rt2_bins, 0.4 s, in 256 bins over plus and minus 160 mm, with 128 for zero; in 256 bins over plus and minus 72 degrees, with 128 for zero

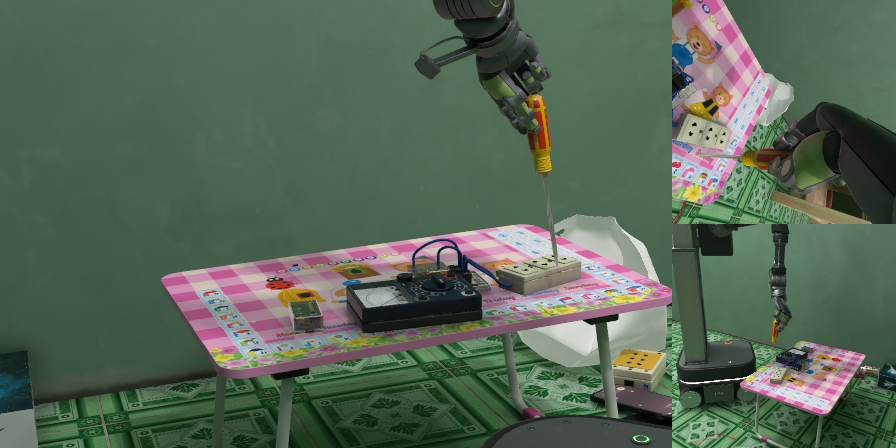R 275 -412 519, -51 -20 -84, 49 -87 -9, 14, tips 17 37 112, 25 64 113, 1 69 115, -12 46 59, -26 43 54. Camera -175 918 766, 47 -85 -26, -88 -47 -5

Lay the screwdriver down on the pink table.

0 128 125 129 128 128 65 253 128 128 128 128 128 128 128 128 128 128 128 128 128 128 128
